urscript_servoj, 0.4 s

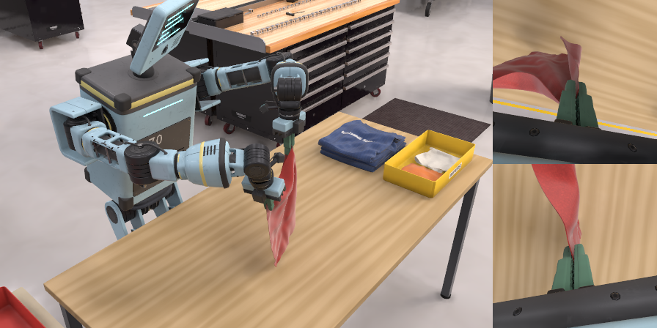R joints 104 8 -88 47 -69 86 -66, 588 -29 281, -10 37 -92, 97 25 0, 2. L joints 119 30 -94 83 -76 97 -125, 513 164 354, 1 0 -100, -2 100 0, 2. Torso joints 504. Base. Camera 1349 -973 1138, -57 64 -51, 75 66 -2
servoj([1.8235, 0.1477, -1.5302, 0.8128, -1.1993, 1.4941, -1.1583]) # right
rq_move(250) # right
servoj([2.0715, 0.5158, -1.6374, 1.4420, -1.3240, 1.6879, -2.1884]) # left
rq_move(250) # left
set_torso([0.504])
set_base([0.000, 0.000, 0.0000])

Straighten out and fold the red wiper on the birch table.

servoj([1.9009, 0.0867, -1.6066, 0.7645, -1.2773, 1.5884, -1.1763]) # right
rq_move(255) # right
servoj([2.0403, 0.5272, -1.6465, 1.4592, -1.3461, 1.6589, -2.4896]) # left
rq_move(255) # left
